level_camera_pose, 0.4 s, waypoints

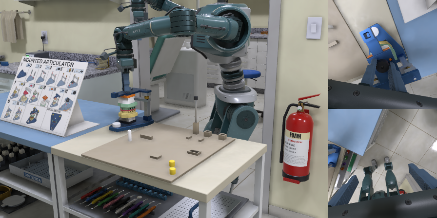R -121 140 1827, 0 100 0, -8 0 100, 110. L -157 311 1463, 0 100 0, -29 0 96, 26. Base. Camera 1332, 0 26 96, 100 2 0
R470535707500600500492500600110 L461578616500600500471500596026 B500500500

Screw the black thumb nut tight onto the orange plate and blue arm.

L461578616500600500554500584020
